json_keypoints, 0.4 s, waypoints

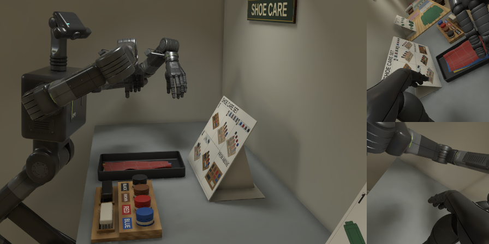R 283 107 273, 0 3 -100, -1 100 3, 96, tips 15 -12 123, 21 106 124, 4 106 125, -13 107 122, -28 103 103. L 447 205 252, 0 -2 -100, -35 94 -2, 96, tips 15 12 123, 21 -105 124, 4 -106 125, -13 -107 122, -28 -105 102. Base. Camera 630 -1605 602, -7 96 -25, 100 7 0
{"right": {"points": [283.4, 104.3, 392.6, 283.8, 49.5, 271.1, 282.1, 165.4, 274.1], "thumb": [15.0, -12.2, 122.9], "index": [21.3, 105.7, 124.2], "middle": [3.5, 106.2, 125.1], "ring": [-12.8, 106.7, 121.6], "little": [-28.0, 102.8, 103.1]}, "left": {"points": [446.7, 206.5, 372.2, 426.7, 259.0, 251.3, 467.1, 150.2, 253.1], "thumb": [15.4, 12.1, 123.1], "index": [21.4, -105.3, 124.4], "middle": [4.0, -106.2, 125.4], "ring": [-12.9, -106.9, 121.6], "little": [-28.3, -104.6, 102.0]}, "base": [0.0, 0.0, 0.000]}

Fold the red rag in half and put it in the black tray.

{"right": {"points": [283.5, 102.4, 392.6, 283.8, 47.6, 271.1, 282.2, 163.5, 274.1], "thumb": [15.1, -12.3, 123.4], "index": [21.2, 105.2, 124.5], "middle": [3.6, 106.4, 125.1], "ring": [-12.8, 106.9, 121.6], "little": [-28.5, 104.8, 102.5]}, "left": {"points": [446.5, 205.3, 372.1, 426.5, 257.7, 251.2, 466.8, 149.0, 253.0], "thumb": [15.5, 12.1, 123.1], "index": [21.3, -105.5, 124.8], "middle": [4.0, -106.4, 125.3], "ring": [-12.8, -107.1, 121.6], "little": [-28.3, -105.0, 102.5]}, "base": [0.1, 0.0, 0.000]}
